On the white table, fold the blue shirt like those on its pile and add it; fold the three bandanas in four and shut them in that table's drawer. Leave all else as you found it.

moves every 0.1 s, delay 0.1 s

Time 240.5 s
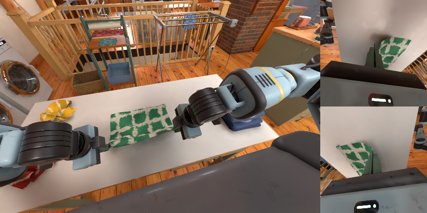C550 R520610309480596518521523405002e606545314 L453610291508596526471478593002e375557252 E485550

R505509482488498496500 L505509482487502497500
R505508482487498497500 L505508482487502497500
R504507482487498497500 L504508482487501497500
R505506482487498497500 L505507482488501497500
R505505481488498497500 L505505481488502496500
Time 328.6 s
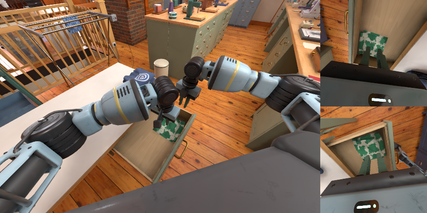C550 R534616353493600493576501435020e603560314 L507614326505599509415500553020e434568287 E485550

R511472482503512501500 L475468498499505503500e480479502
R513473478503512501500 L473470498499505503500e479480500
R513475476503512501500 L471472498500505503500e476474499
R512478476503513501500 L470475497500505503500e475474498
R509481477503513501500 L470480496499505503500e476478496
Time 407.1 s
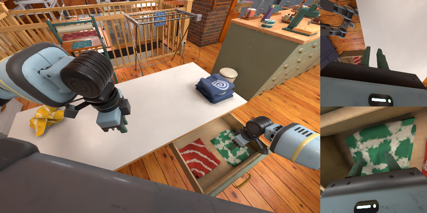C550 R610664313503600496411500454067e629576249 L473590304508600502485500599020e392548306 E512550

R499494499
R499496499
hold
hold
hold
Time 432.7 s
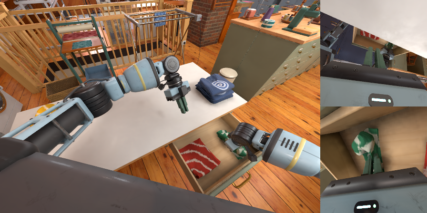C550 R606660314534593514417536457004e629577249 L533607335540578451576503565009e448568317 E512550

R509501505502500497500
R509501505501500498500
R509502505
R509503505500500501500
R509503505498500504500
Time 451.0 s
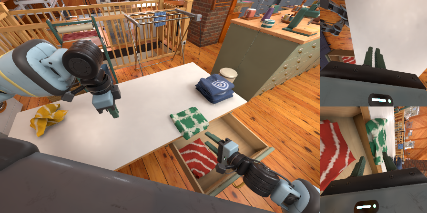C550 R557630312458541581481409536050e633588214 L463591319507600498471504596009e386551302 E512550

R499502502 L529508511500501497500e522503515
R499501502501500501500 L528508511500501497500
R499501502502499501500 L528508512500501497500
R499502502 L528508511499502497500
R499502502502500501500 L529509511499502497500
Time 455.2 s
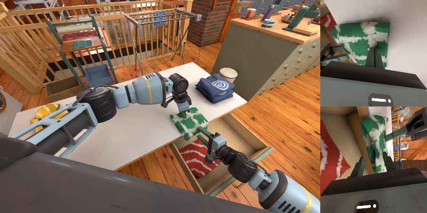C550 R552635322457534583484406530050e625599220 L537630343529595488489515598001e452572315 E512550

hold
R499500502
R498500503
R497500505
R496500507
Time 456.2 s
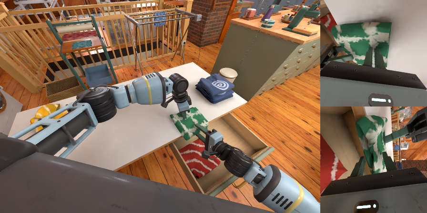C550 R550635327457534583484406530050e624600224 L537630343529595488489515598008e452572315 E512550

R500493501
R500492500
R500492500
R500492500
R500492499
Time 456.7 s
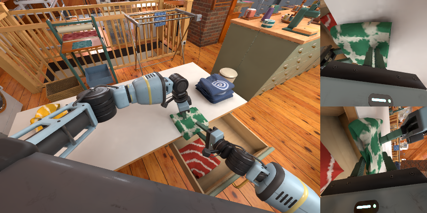C550 R550631327457534583484406530050e625598225 L537630343529595488489515598008e452572315 E512550

R500494499
R500496500
R500497500
hold
hold
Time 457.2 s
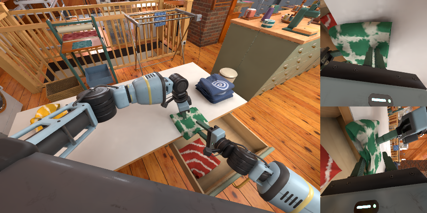C550 R550628327457534583484406530050e626596226 L537630343529595488489515598008e452572315 E512550

hold
R500500501500500500470
hold
R500500500
hold
hold
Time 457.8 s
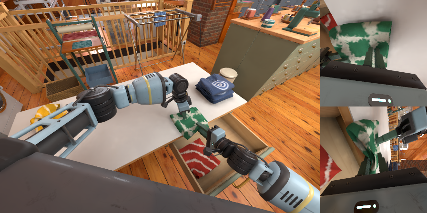C550 R550628327457534583484406530020e626596226 L537630343529595488489515598008e452572315 E512550

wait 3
R499500501
R498500503
R497500505
R497500506
R497500505
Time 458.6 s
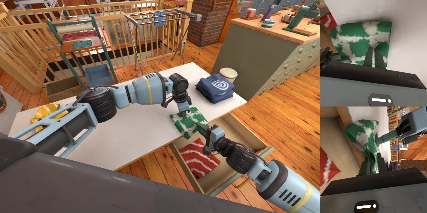C550 R549628329457534583484406530020e625597228 L537630343529595488489515598008e452572315 E512550

R499500503
hold
hold
hold
R500500500500500500480
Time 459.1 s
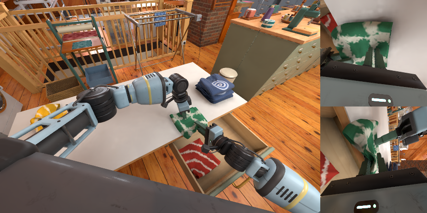C550 R548628330457534583484406530020e625597228 L537630343529595488489515598008e452572315 E512550

hold
hold
hold
hold
hold
L498492500
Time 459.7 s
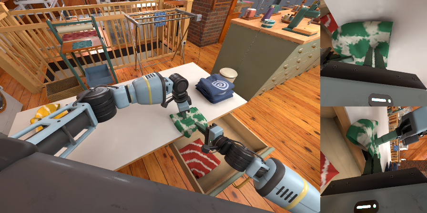C550 R548628330457534583484406530003e625597228 L537630343529595488489515598008e452572315 E512550

L495483501
L491474501501500500500
L486469500501499500500
L482469499501498501500
L477472498501498503500
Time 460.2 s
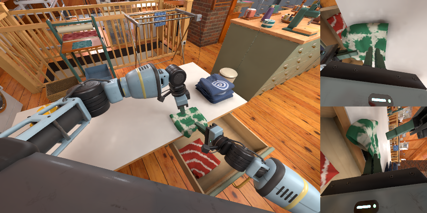C550 R548628330456534583484406530003e625597228 L531616343529595490487514598008e445566318 E512550

L472475496501497504500
L469476495500497504500e471485503
L466478493500497503500e469486502
L464479492501497503500e469488500
L463481491501498504500e468490497
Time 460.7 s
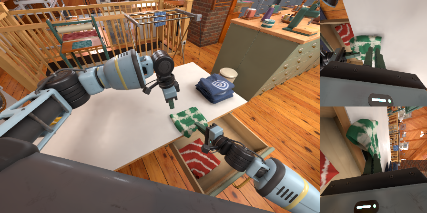C550 R548627329456534583484406530003e625597228 L514603340523597494481511598008e428559319 E512550

L464483491500498504500e470490496
L466486490500497504500
L466488489501497504500
L467488488501496504500
L467489487500496504500
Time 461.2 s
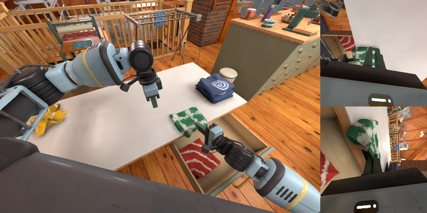C550 R548628330456534583484406530003e625597228 L494595334517599497475508596008e412555316 E512550

L466490487500496504500
L466490487500496505500
L466490486501496505500
L465491485501496504500
L464493485500496504500e471491484
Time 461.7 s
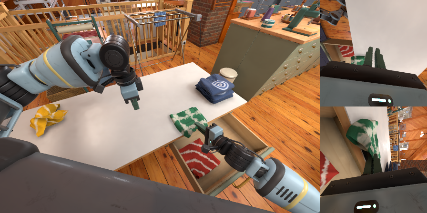C550 R548628330456534583484406530003e625597228 L475590327509600499467504594008e397552309 E512550

L464494484500496505500
L465495483500496505500
L466496483500497504500
L471498486500497503500
L480499489501498503500
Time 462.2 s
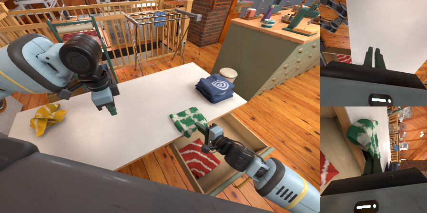C550 R548628330456534583484406530003e625597228 L457588318502600500460501592008e383549299 E512550

L490500494500499502500
L497500499
hold
hold
R502498496498500499500
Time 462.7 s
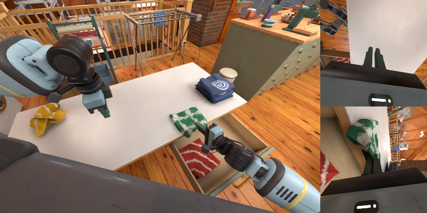C550 R548628330457534583484406530003e625597228 L454588317500600500459500591008e381548297 E512550

R505497492496500498500
R508496487494500497500
R509495484492500496500e516476501
R509494483491500496500e516474502
R510495484491500495500e514476501
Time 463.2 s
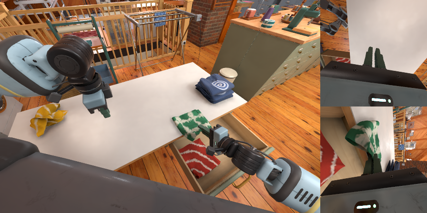C550 R552625323459546579479411541003e632587229 L454588317500600500459500591008e381548298 E512550

R512497485491500495500e512478501
R514497487490500495500
R517497490490500495500
R520497493490500495500
R520499498490500495500
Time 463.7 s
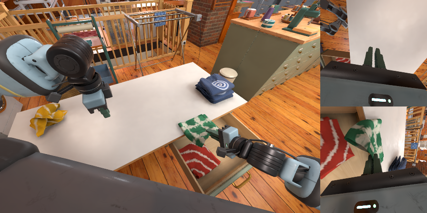C550 R561623316465563569471423556003e638575228 L454587317500600500459500591008e381548298 E512550

R519499503492500496500
R518500506495500497500
R518500508497500499500
R519500510498500499500
R520499511
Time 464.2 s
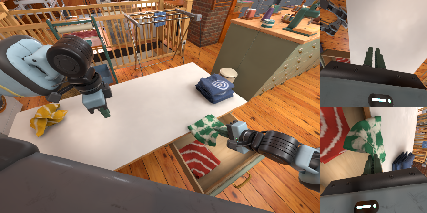C550 R570623319467571563468430563003e639570229 L454587317500600500459500591008e381548298 E512550

R520500512498500499500
R521500512
R521500511498500499500e502491502
R520500511e501491504
R519500511498500499500
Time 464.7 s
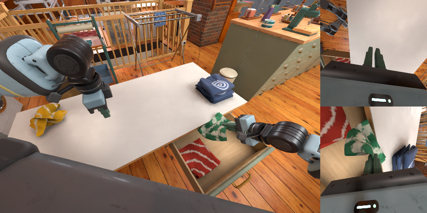C550 R582623326469574560466432565003e641565230 L454587317500600500459500591008e381548298 E512550

R518500510
R516501508498500499500
R515501507498501498500
R512502506498501498500
R510505504497500499500
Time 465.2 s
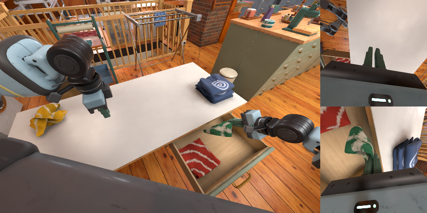C550 R591624330471577557465436568003e640563231 L454587317500600500459500591008e381548297 E512550

R509513503497500499500
R508520502496500498500
R505522500496500497500
R503521499496500497500
R503521498495500498500
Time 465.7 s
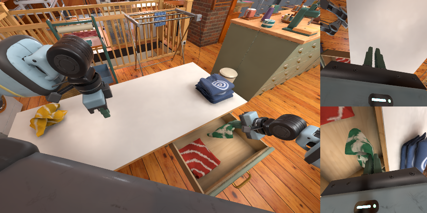C550 R595634331474582552462442572003e639566235 L454587317500600500459500591008e381548297 E512550

R502520498495500498500
R502520497495500497500
R502520496495500497500
R502520495495500497500e496503507
R503520495495500497500e496503507
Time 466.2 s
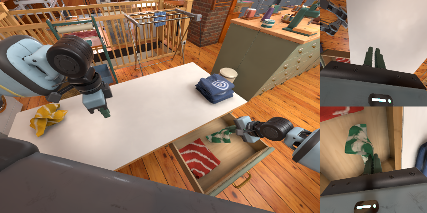C550 R596645329478587543460451577003e637570238 L454588317500600500459500591008e381548298 E512550

R503518495495500497500e497504506
R505517492494500497500e497504504
R506513489493500497500e498501503
R507510487493500496500
R506508487494500497500
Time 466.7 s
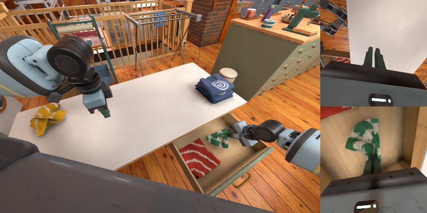C550 R598653324483593533457463582003e635571240 L454588317500600500460500591008e381548298 E512550

R505504491496500498500
R504502495497500499500
R501501498
hold
hold
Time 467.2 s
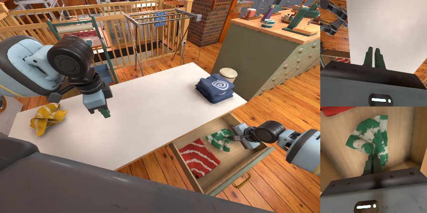C550 R600655321485595529457467584003e635571240 L454588317500600500459500591008e381548298 E512550

hold
R502500498499500499500
R503501495498500498500
R505502492496500498500
R506503490495500498500
R506502490495500497500
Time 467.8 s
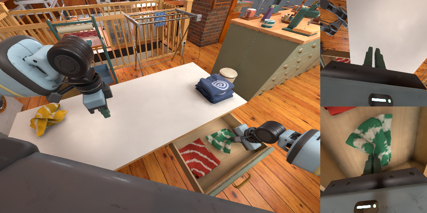C550 R602655318487596524456473585003e636570240 L454588317500600500459500591008e381548298 E512550

R506502490495500497500
R507502490494500497500
R507503489494500497500
R506503489494500497500
R506502489494500497500
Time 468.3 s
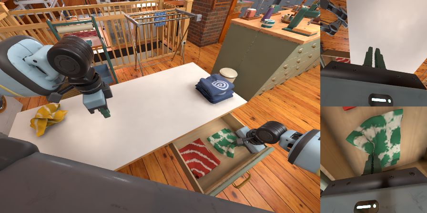C550 R605657312493599514455484588003e636570240 L454588317500600500459500591008e381548298 E512550

R506502490494500497500
R506502490495500497500
R505501492496500498500
R504501494497500498500
R502501497498500499500
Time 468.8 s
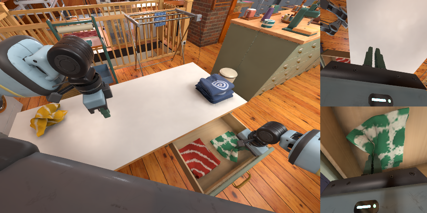C550 R608657308498600506454494589003e636569240 L454588317500600500459500591008e381548298 E512550

R500500499
hold
hold
R500500500500500500521
hold
hold
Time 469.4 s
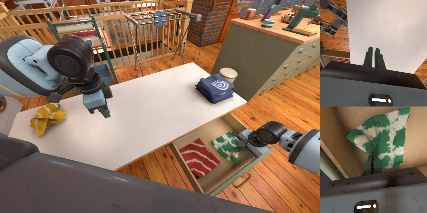C550 R608657307498600505454495589007e636569240 L454588317500600500459500591008e381548298 E512550

hold
hold
hold
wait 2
R501496498499499499500
R502492496498499499500
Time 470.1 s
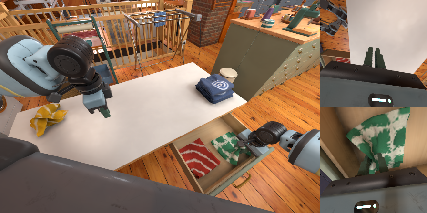C550 R608657307498600505454495589024e636569240 L454588317500600500459500591008e381548298 E512550

R504487494498500499500
R505483492498500499500
R504481493498500499500
R502480495498500499500
R500480497e504489498
